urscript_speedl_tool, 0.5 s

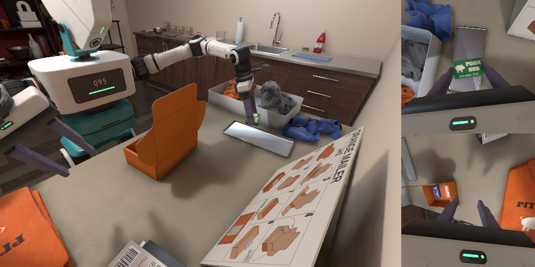R -278 297 313, 26 91 33, -69 42 -59, 60. L 236 388 699, 33 94 -12, -34 0 -94, 89. Base. Camera 495, 1 57 82, 100 -2 0

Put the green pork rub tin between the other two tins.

speedl(in_tool([0.000, 0.000, 0.000, 0.00, 0.00, 0.00]), a=5) # right
rq_move(135) # right
speedl(in_tool([-0.195, 0.017, -0.106, 0.22, 0.00, -0.57]), a=5) # left
rq_move(94) # left
set_base([0.000, 0.000, 0.000])
